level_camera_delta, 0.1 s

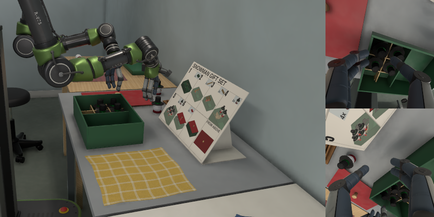R -7 497 1400, 4 99 11, -35 12 -93, 45, tips 0 -32 145, 12 31 147, -12 30 146. L -174 500 1487, 5 100 -9, 56 -10 -82, 44, tips 0 31 145, 12 -30 146, -12 -30 147. Base. Camera 636, 3 37 93, 100 -8 0

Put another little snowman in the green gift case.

R517507592510486497501t500500500i500500500m500500500 L530493585505478503501t500501500i500500500m500500500 B500500500
